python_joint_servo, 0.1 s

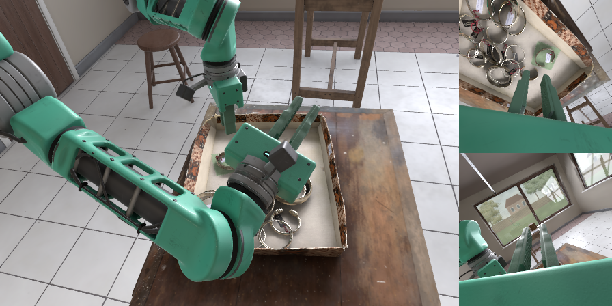R joints 19 -21 31 68 141 -109 129, 442 -145 298, 38 88 27, 91 -31 -28, 16. L joints -44 -20 27 93 44 -125 119, 274 -29 133, 0 0 -100, -52 86 -1, 22. Torso joints 467. Camera 456 -553 592, -24 68 -69, 96 25 -10
right.servo_j([0.336, -0.364, 0.549, 1.182, 2.465, -1.895, 2.259])
right.gripper.move(0.016)
left.servo_j([-0.770, -0.350, 0.479, 1.631, 0.767, -2.185, 2.079])
left.gripper.move(0.022)
torso.move(0.467)

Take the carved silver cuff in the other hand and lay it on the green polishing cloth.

left.servo_j([-0.769, -0.354, 0.498, 1.633, 0.791, -2.222, 2.101])
